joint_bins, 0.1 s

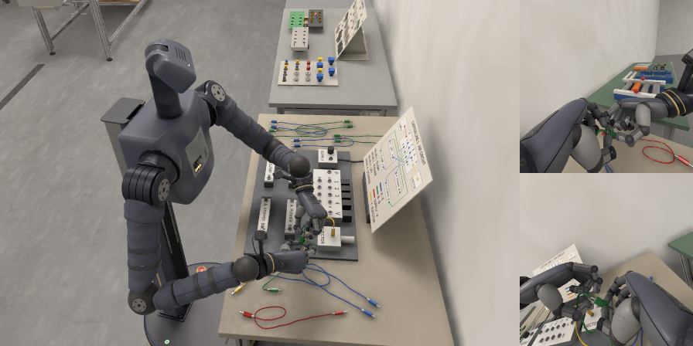R joints -1 30 -9 120 64 -44 46, 482 -108 198, 8 93 -36, 100 -9 -1, 2, tips 18 34 106, 19 57 108, 7 45 62, -10 43 55, -22 42 51. L joints 38 16 -46 110 44 -61 35, 484 -102 219, -10 -55 -83, -82 52 -24, 6, tips 18 -32 107, 18 -62 108, 6 -44 75, -10 -40 66, -21 -39 60. Torso joints 749. Base. Camera 649 -961 1250, -24 71 -66, 96 29 -4

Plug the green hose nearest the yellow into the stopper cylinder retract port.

128 128 128 128 129 128 128 0 128 128 128 128 128 128 128 128 128 128 128 128 128 128 128 127 128 128 127 130 130 127 6 128 128 128 128 128 128 128 128 127 128 128 128 128 128 128 128 128 128 128
